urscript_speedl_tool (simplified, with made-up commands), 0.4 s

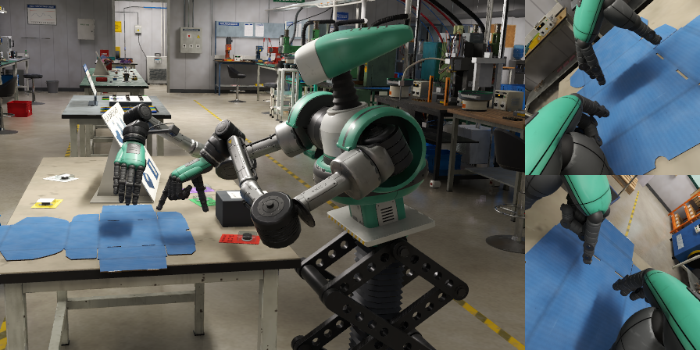R -325 405 1641, -10 99 -2, 13 0 -99, 96, tips 15 -12 123, 21 106 124, 4 106 125, -13 107 122, -28 104 102. L -192 421 1593, -7 100 -2, 97 7 23, 72, tips 15 12 123, 15 -106 124, 6 -44 74, -10 -40 66, -21 -39 60. Base. Camera 494, 1 20 98, 100 -3 0

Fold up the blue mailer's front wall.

right: speedl(in_tool([-0.015, 0.013, 0.006, 0.00, -0.01, -0.04]), a=5)
right: rq_move(22)
right: set_thumb([0.000, 0.023, 0.003])
right: set_index([0.000, -0.023, 0.003])
right: set_middle([0.000, -0.025, 0.000])
right: set_ring([0.000, -0.025, 0.000])
right: set_little([0.000, -0.017, 0.009])
left: speedl(in_tool([0.001, 0.004, 0.023, 0.00, 0.00, 0.00]), a=5)
left: rq_move(94)
left: set_thumb([0.000, -0.023, 0.002])
left: set_index([0.000, 0.024, 0.002])
left: set_middle([0.000, 0.000, 0.000])
left: set_ring([0.000, 0.000, 0.000])
left: set_little([0.000, 0.000, 0.000])
set_base([0.000, 0.000, 0.000])
